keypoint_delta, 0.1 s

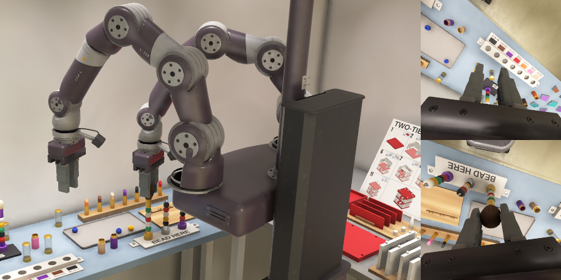R -140 738 1669, 0 100 1, -40 1 -92, 33. L -333 660 1502, 1 100 0, -41 0 -91, 26. Base. Camera 902, 2 33 94, 100 -5 0

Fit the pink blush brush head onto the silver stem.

R501500501516500480483499517 L500500500 B500500500
